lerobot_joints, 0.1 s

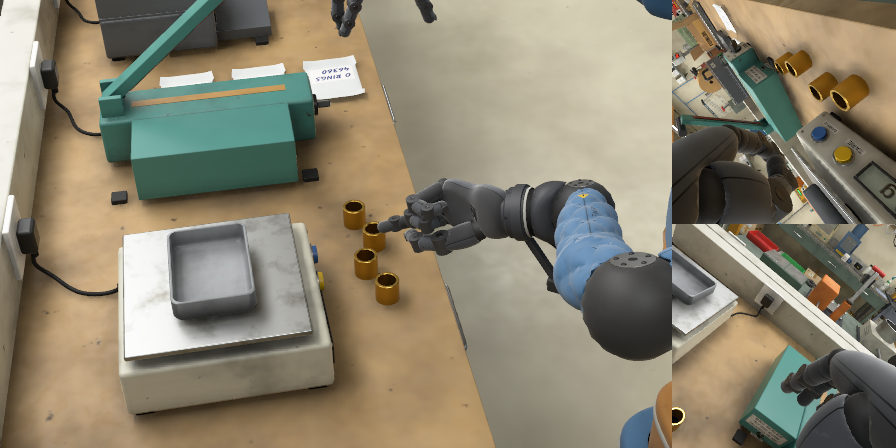R joints 75 62 -32 118 -110 103 -139, 490 -343 270, 0 0 -100, 100 0 0, 96, tips 17 -13 122, 29 106 124, 6 107 125, -18 107 121. L joints 102 19 -114 124 0 -75 17, 532 -12 151, 97 17 -16, -15 98 16, 0, tips 35 -77 95, 29 -110 120, 6 -40 65, -13 -38 59. Torso joints 329. Camera 700 1014 1004, -7 -78 -62, -99 13 -5
{"right_j1.pos": 75.2, "right_j2.pos": 61.8, "right_j3.pos": -32.1, "right_j4.pos": 117.8, "right_j5.pos": -109.9, "right_j6.pos": 103.3, "right_j7.pos": -139.4, "right_grip.pos": 100, "right_thumb_x.pos": 16.8, "right_thumb_y.pos": -12.7, "right_thumb_z.pos": 121.9, "right_index_x.pos": 29.1, "right_index_y.pos": 105.9, "right_index_z.pos": 123.5, "right_middle_x.pos": 5.6, "right_middle_y.pos": 107.0, "right_middle_z.pos": 124.6, "right_ring_x.pos": -18.0, "right_ring_y.pos": 106.8, "right_ring_z.pos": 121.1, "left_j1.pos": 101.7, "left_j2.pos": 18.8, "left_j3.pos": -113.8, "left_j4.pos": 124.0, "left_j5.pos": -0.2, "left_j6.pos": -74.6, "left_j7.pos": 16.7, "left_grip.pos": 0, "left_thumb_x.pos": 35.3, "left_thumb_y.pos": -77.2, "left_thumb_z.pos": 94.6, "left_index_x.pos": 29.5, "left_index_y.pos": -109.6, "left_index_z.pos": 120.4, "left_middle_x.pos": 5.6, "left_middle_y.pos": -40.4, "left_middle_z.pos": 64.6, "left_ring_x.pos": -13.1, "left_ring_y.pos": -37.8, "left_ring_z.pos": 58.9, "t1.pos": 328.6}

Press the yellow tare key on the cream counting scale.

{"right_j1.pos": 75.2, "right_j2.pos": 61.8, "right_j3.pos": -32.1, "right_j4.pos": 117.8, "right_j5.pos": -110.0, "right_j6.pos": 103.3, "right_j7.pos": -139.4, "right_grip.pos": 100, "right_thumb_x.pos": 16.8, "right_thumb_y.pos": -12.7, "right_thumb_z.pos": 121.9, "right_index_x.pos": 29.1, "right_index_y.pos": 105.9, "right_index_z.pos": 123.5, "right_middle_x.pos": 5.6, "right_middle_y.pos": 107.0, "right_middle_z.pos": 124.6, "right_ring_x.pos": -18.0, "right_ring_y.pos": 106.8, "right_ring_z.pos": 121.1, "left_j1.pos": 102.3, "left_j2.pos": 18.6, "left_j3.pos": -113.5, "left_j4.pos": 124.4, "left_j5.pos": 0.7, "left_j6.pos": -75.1, "left_j7.pos": 16.6, "left_grip.pos": 0, "left_thumb_x.pos": 35.3, "left_thumb_y.pos": -77.2, "left_thumb_z.pos": 94.7, "left_index_x.pos": 29.3, "left_index_y.pos": -109.8, "left_index_z.pos": 120.7, "left_middle_x.pos": 5.6, "left_middle_y.pos": -40.4, "left_middle_z.pos": 64.5, "left_ring_x.pos": -12.8, "left_ring_y.pos": -37.8, "left_ring_z.pos": 58.9, "t1.pos": 328.9}
